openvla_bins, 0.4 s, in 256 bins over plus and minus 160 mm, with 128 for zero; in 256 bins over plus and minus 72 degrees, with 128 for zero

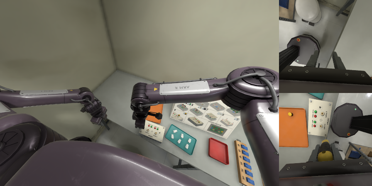R 10 185 562, 1 64 77, -15 76 -63, 33. L -259 204 673, 0 63 77, 23 -75 62, 42. Base. Head 20 50. Camera 753, 0 -64 -77

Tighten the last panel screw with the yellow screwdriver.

128 125 126 128 127 126 1 128 128 128 128 128 128 98 128 128 128 128 128
